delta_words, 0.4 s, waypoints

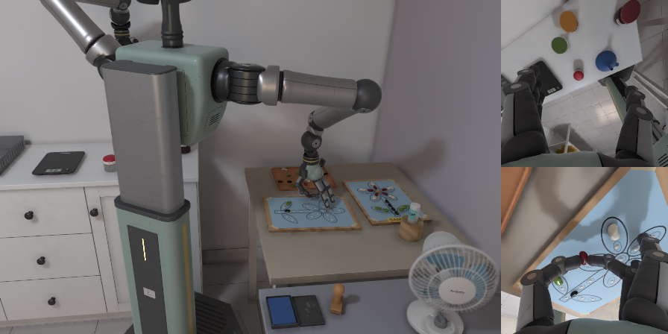R 243 804 1381, 5 100 -4, 81 -7 -59, 7, tips 0 -14 129, 23 83 142, 0 11 130, -23 84 143. L -509 412 1701, 0 100 0, 91 0 -42, 126, tips 0 76 145, 23 -74 147, 0 -74 147, -23 -74 147. Base. Camera 839, 1 44 90, 100 -1 0

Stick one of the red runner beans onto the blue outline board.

R right 18 down 4 near 77 cw 12 close 7t500503498i500499501m500496497r500501499 L right 0 tipaway 0
